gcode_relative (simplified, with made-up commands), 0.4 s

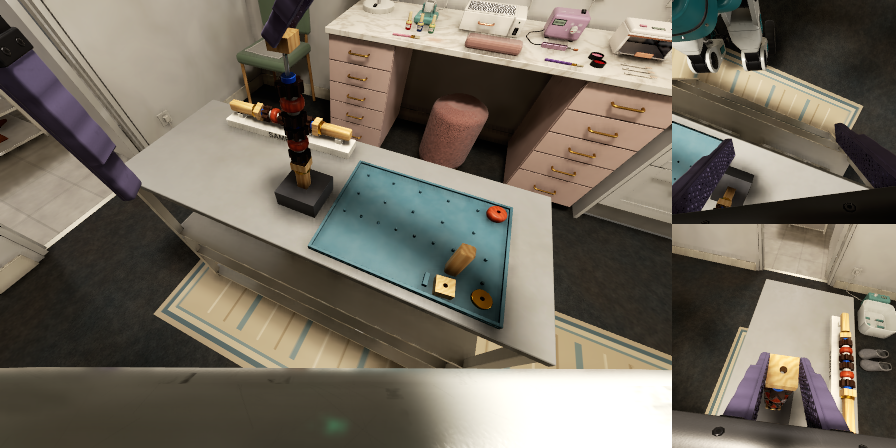R 586 84 1119, 23 63 -75, 94 -34 0, 37. L 300 270 1084, 0 0 -100, -11 99 0, 128. Camera 142 0 1257, 57 0 -82, 0 -100 0

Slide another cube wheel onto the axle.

T1 G91 G1 X0.3 Y-0.5 Z-9.4 A0.0 B0.0 C0.0 S0.4
